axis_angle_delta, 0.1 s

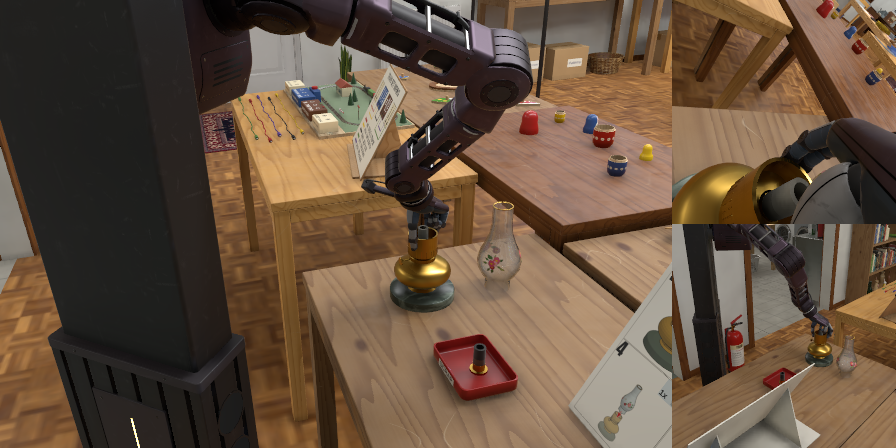R 407 -240 131, 0 0 -100, 98 -19 0, 51, tips 13 8 104, 20 71 105, 5 72 106, -8 36 47, -19 35 42. Base. Camera -606 -554 684, 80 40 -44, 42 -90 -5

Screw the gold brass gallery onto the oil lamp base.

position: -0.1 0.0 0.0; rotation: -0.05 -0.02 -1.00 7.5; gripper: 3.6; thumb: 0.1 1.9 -0.3; index: -0.1 -1.0 0.0; middle: 0.0 -0.9 -0.1; ring: 0.0 0.0 0.0; little: 0.0 0.0 0.0
base: 0.0 0.0 0.0
